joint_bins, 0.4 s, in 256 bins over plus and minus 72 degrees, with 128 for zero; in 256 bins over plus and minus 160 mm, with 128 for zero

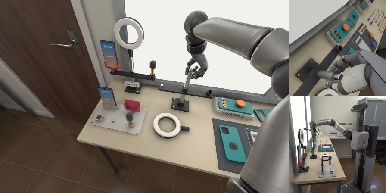R joints 137 37 39 74 116 97 -45, 531 -282 1011, 16 30 -94, -42 -84 -34, 15, tips 12 25 104, 20 52 105, 6 55 106, -8 35 48. Torso joints 690. Base. Head -10 48. Camera 129 -16 1361, 66 -12 -74, -17 -98 0

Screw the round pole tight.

128 130 129 130 124 126 116 57 126 114 132 129 134 129 129 139 132 128 127 129 128 128 128 128 128 128
